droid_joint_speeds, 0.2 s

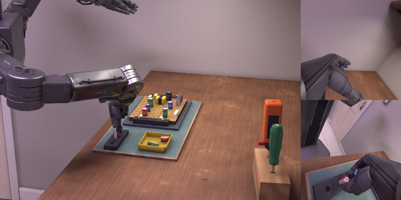R joints 86 68 -91 99 124 -76 -79, 442 -267 880, 0 0 -100, -24 97 0, 14, tips 12 21 104, 13 58 106, 5 37 62, -8 34 55, -18 32 50. L joints 155 54 -134 130 -124 76 -9, 528 240 1156, 83 -33 -45, -34 -94 7, 81, tips 13 10 103, 18 -89 104, 3 -89 105, -11 -90 102, -24 -88 86. Torso joints 635. Camera 402 -1690 1480, 10 94 -34, 99 -10 0

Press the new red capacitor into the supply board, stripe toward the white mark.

[-0.08, -0.02, -0.02, -0.02, -0.03, 0.08, -0.05, 0.90, 0.000, 0.000, 0.000, 0.000, -0.011, 0.000, 0.000, 0.000, 0.000, 0.000, 0.000, 0.000, 0.000, 0.000, 0.000, 0.00, 0.00, 0.00, 0.00, 0.00, 0.00, 0.00, 0.00, 0.000, 0.000, 0.000, 0.000, 0.000, 0.000, 0.000, 0.000, 0.000, 0.000, 0.000, 0.000, 0.000, 0.000, 0.000, 0.000]
